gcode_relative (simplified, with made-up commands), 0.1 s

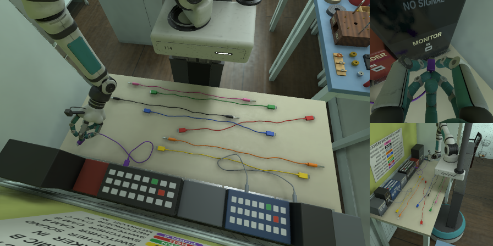R 455 -396 88, 73 -38 -58, -68 -31 -66, 21, tips 0 -28 146, 27 -9 147, 3 6 144, 12 -17 93, -9 -3 144. Base. Camera 598 126 735, -39 -15 -91, -21 97 -7

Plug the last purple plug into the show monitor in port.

G91 G1 X-1.6 Y-4.9 Z-1.0 A0.4 B0.0 C4.2 S20.8
